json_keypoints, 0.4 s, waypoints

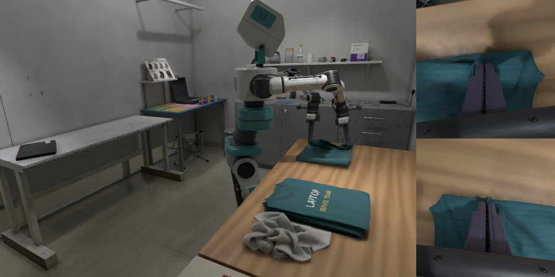R 583 -78 63, 24 -13 -96, -50 -87 -1, 3. L 398 33 62, -1 -2 -100, 50 87 -2, 2. Base. Camera -211 -1558 554, -2 96 -28, 100 1 -4
{"right": {"points": [553.7, -62.8, 178.1, 588.5, -68.6, 62.8, 577.2, -88.2, 62.6]}, "left": {"points": [399.8, 35.3, 182.1, 404.0, 42.5, 61.9, 393.0, 23.1, 62.4]}, "base": [0.0, 0.0, 0.000]}

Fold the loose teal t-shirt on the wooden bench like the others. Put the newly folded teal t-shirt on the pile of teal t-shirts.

{"right": {"points": [561.6, -52.4, 154.5, 593.8, -59.7, 38.7, 583.8, -77.0, 38.7]}, "left": {"points": [404.1, 42.9, 156.2, 409.4, 51.5, 36.2, 399.5, 34.2, 36.2]}}
